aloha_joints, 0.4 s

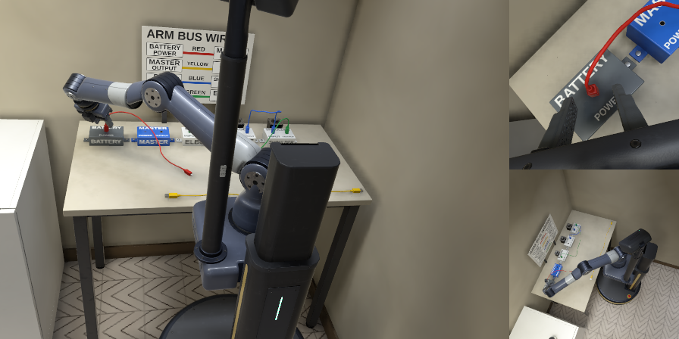R joints -51 74 26 -34 76 89, 591 454 88, 48 -28 -83, -51 -86 0, 45. Torso joints 483. Base. Camera -865 347 911, 78 -27 -56, -22 -96 15
[-0.882, 1.296, 0.459, -0.600, 1.333, 1.545, 0.41, 0.483, 0.000, 0.000, 0.000]

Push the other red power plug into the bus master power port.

[-0.886, 1.188, 0.390, -0.493, 1.637, 1.230, 0.42, 0.483, 0.000, 0.000, 0.000]
